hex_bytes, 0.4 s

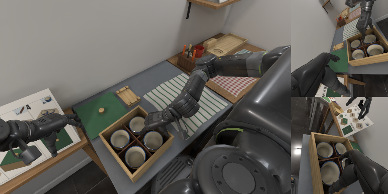R 27 576 286, 0 100 0, -100 0 4, 72, tips 15 -12 123, 16 105 124, 6 44 67, -10 42 58, -22 41 52. L -273 449 210, 1 100 1, -41 1 -91, 96, tips 15 12 123, 24 -105 125, 6 -107 125, -10 -40 66, -22 -39 60. Base. Camera 692, -1 75 66, 100 2 0

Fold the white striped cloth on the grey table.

7FE7F96318008008003EE8008008008008008008007EA8468027F283A80B7EF837800800800800800800000800800800800800800800800800800800800800800800800800800
